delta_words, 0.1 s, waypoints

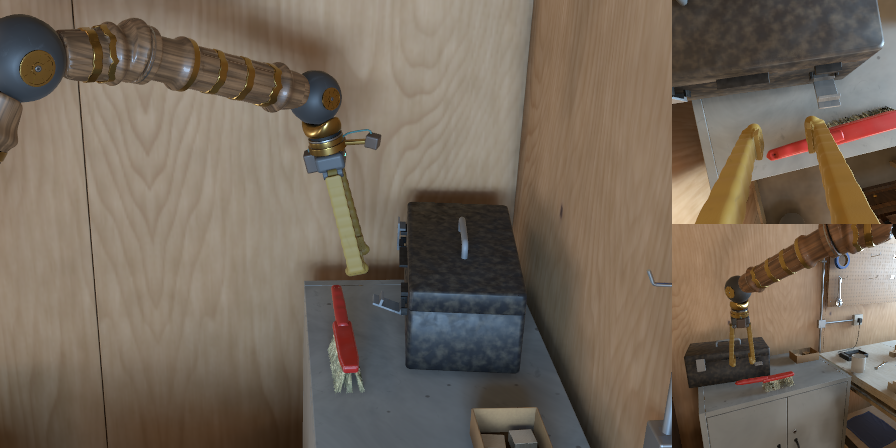R 56 933 1894, 26 97 -2, -5 -1 -100, 59. Camera 1089, 1 42 91, 100 -2 0

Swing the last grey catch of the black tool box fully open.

R right 10 up 10 away 49 ccw 1
